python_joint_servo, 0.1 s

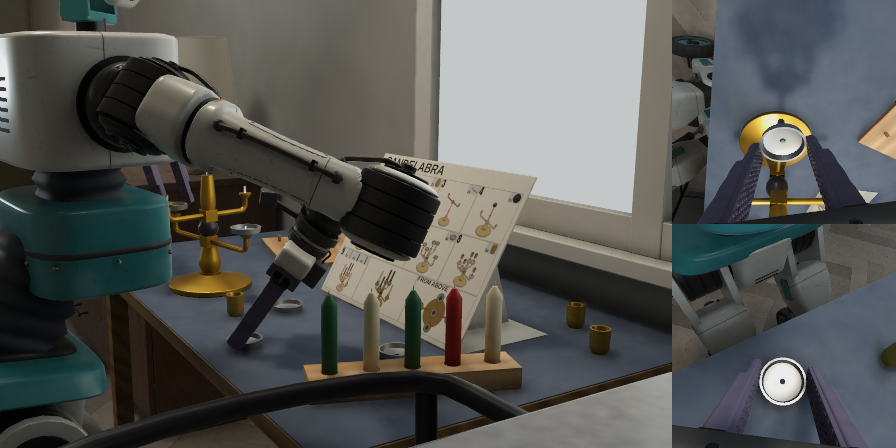R joints 54 58 -77 125 -81 76 -76, 227 -123 20, -42 40 -81, 68 73 1, 52. L joints 112 98 -105 129 -72 80 -42, 323 315 151, 12 -39 -92, 96 30 0, 52. Torso joints 257. Base. Camera -299 -1094 401, 57 80 -19, 81 -58 0
right.servo_j([0.943, 1.006, -1.342, 2.189, -1.416, 1.322, -1.333])
right.gripper.move(0.052)
left.servo_j([1.962, 1.718, -1.830, 2.251, -1.258, 1.394, -0.733])
left.gripper.move(0.052)
torso.move(0.257)
base.move(0.000, 0.000, 0.000)

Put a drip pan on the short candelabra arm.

right.servo_j([0.941, 1.005, -1.345, 2.188, -1.422, 1.319, -1.332])
right.gripper.move(0.042)
left.servo_j([1.951, 1.720, -1.838, 2.252, -1.268, 1.380, -0.738])
left.gripper.move(0.042)
